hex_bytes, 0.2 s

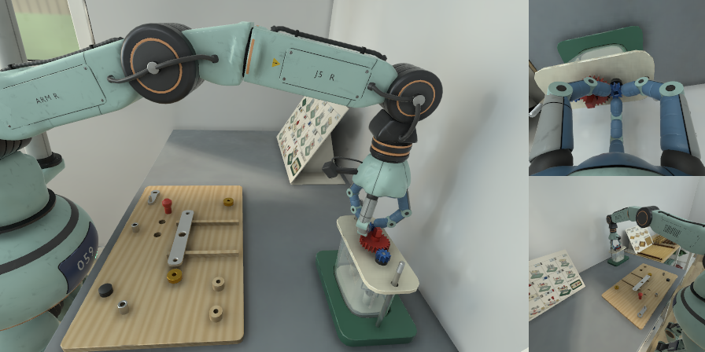R 213 339 419, 1 100 0, 58 -1 81, 17, tips 0 -18 132, 15 7 132, -14 7 132. Base. Camera 492, 2 49 87, 100 -4 0

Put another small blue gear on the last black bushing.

801800825800800800FBD800800800800800800800800800800800800
